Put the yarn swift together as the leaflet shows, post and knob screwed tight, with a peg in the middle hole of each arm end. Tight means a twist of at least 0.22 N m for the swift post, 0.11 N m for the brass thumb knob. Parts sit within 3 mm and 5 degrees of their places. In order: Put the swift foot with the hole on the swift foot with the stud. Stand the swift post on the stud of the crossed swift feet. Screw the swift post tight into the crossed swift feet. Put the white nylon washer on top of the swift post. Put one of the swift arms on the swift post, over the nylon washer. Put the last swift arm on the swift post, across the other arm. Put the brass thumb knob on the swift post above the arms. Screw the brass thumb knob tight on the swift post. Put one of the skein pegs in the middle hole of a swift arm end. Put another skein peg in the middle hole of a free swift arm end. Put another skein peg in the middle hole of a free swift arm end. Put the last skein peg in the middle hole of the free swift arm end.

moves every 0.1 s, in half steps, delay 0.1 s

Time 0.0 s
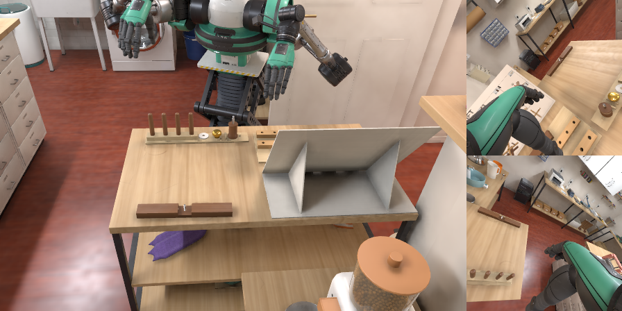C537 R435610531500600500468499405096t515488623i521606624m504606625r487607622l472604602e396610607 L537635518500600500532500595096t515512623i521394624m504394625r487393622l472396602e598644572

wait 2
Li501500500r500511501l500502501
Li502500500m501500500r500542494l502524507
Li502500500m502500500r502563467l506554496
Lm502500500r503551448l507561468
Ll505539455
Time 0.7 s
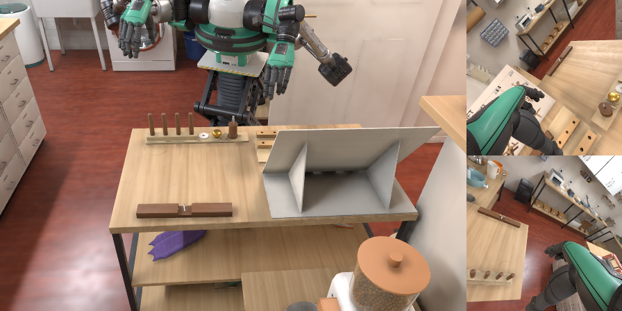C537 R435610531500600500468499405096t515488623i521606624m504606625r487607622l472604602e396610607 L537635518500600500532500595096t515512623i523395624m505394625r488437613l474423609e598644572

Ll501511465
Ll500499484
Lr500499495l500499494
hold
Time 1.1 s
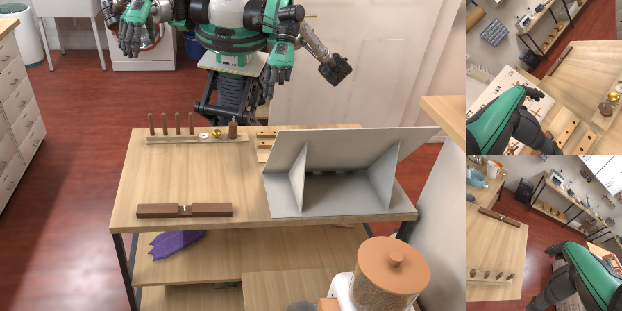C537 R435610531500600500468499405096t515488623i521606624m504606625r487607622l472604602e396610607 L537635518500600500532500595096t515512623i523394624m506394625r490461570l478461562e598644572

Ri501500500r500489501l500498501
Ri502500500m501500500r500458494l502476507
Ri502500500m502500500r502437467l506446496
Rr503449447l507439468
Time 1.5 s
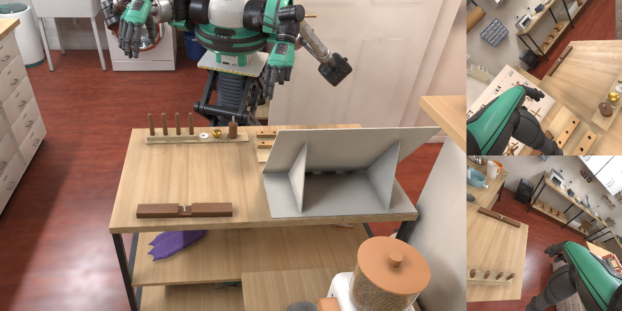C537 R435610531500600500468499405096t515488623i522605624m504606625r487577620l473589608e396610607 L537635518500600500532500595096t515512623i523394624m506394625r490460566l478461560e598644572

Rr502477457l505461455
Rl501489465
Rr500500496l500500486
Rr500500498l501500497
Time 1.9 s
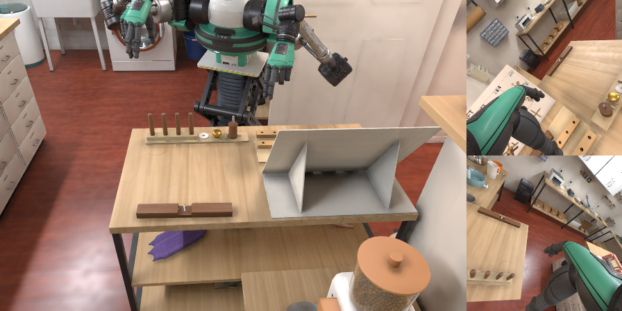C537 R435610531500600500468499405096t515488623i523606624m506606625r490540571l478538564e396610607 L537635518500600500532500595096t515512623i523394624m506394625r490460566l478461560e598644572

Rr500500498l501500498 B501500503
Rr500500498 B504498512
Rr500500498l500500498 B507497523
Rr500500498 B511495534
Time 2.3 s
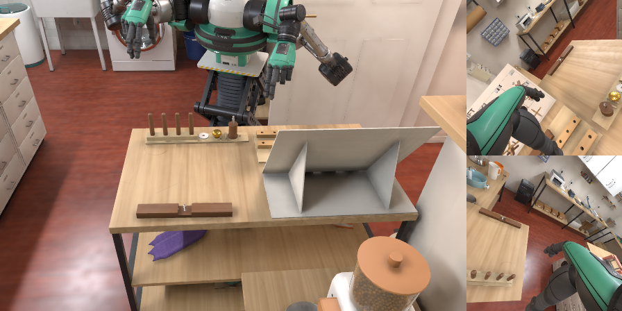C537 R438610529500600499470499405096t515488623i523606624m506606625r490539569l479538562e396610602 L539634519500600499529500596096t515512623i523394624m506394625r490460566l478461560e600644574

Rl500500499 B515494545
Rl500501499 B518493555
Rr500501499 B520493563
B522492569
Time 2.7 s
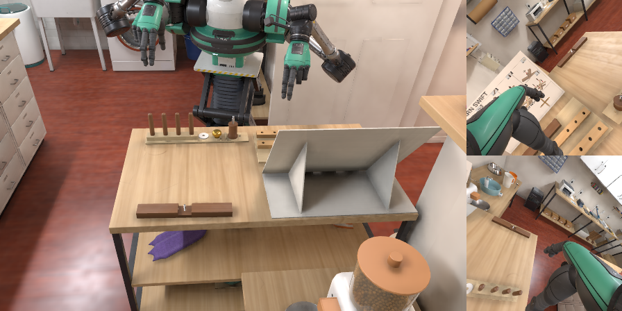C537 R449610517500600499482499402096t515488623i523606624m506606625r490539567l479538560e399610586 L551635519501600500517500598096t515512623i523394624m506394625r490460566l478461560e604644581

B523491573
L500500500 B524491577
B525491578
B525491577
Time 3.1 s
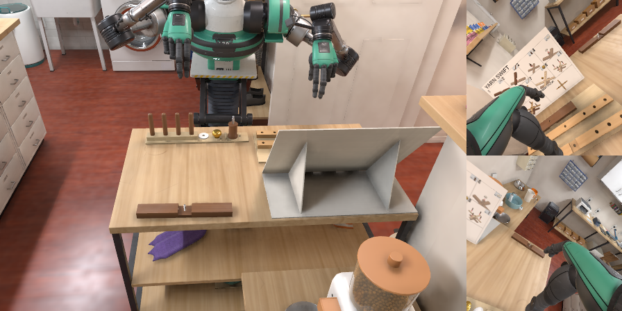C537 R474610499500600500504500400096t515488623i523606624m506606625r490540566l479539560e410610556 L573635524501600500495500600096t515512623i523394624m506394625r490460566l478461560e611644596

B524491574
B522492569
B520492563
B518493555
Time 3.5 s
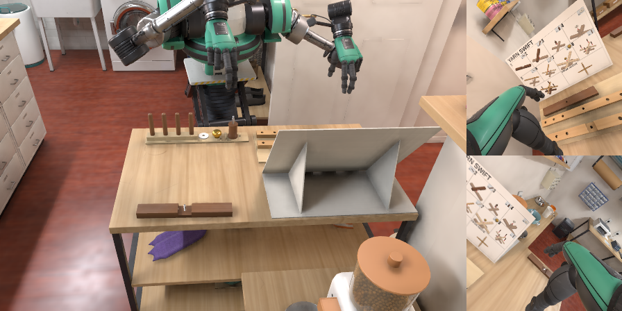C537 R502610487500600500526500403096t515488623i523606624m506606625r490540566l479539560e427610528 L593635533500600500473500596096t515512623i523394624m506394625r490460566l478461560e615644612

B515494546
R499498501 B511496536
B507497524
B504498512
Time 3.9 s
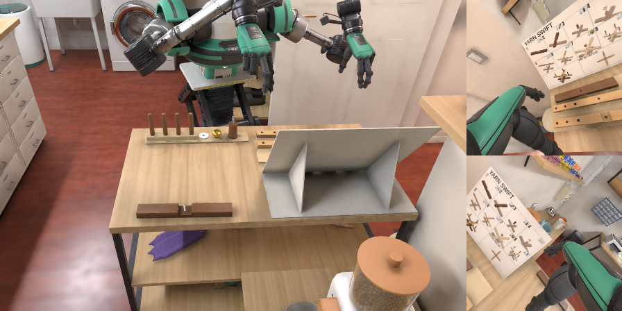C537 R522610482500600500540500408096t515488623i523606624m506606625r490540566l479539560e441610512 L605635541500600500460500591096t515512623i523394624m506394625r490460566l478461560e615644623

hold
hold
hold
hold
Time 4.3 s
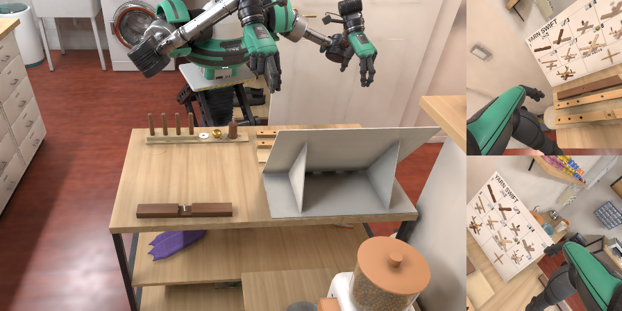C537 R525610483500600500542500409096t515488623i523606624m506606625r490540566l479539560e443610510 L607635543501600500458500591096t515512623i523394624m506394625r490460566l478461560e615644624

hold
R501500501
R509504503501500496500
R517508505504500490500e500502500
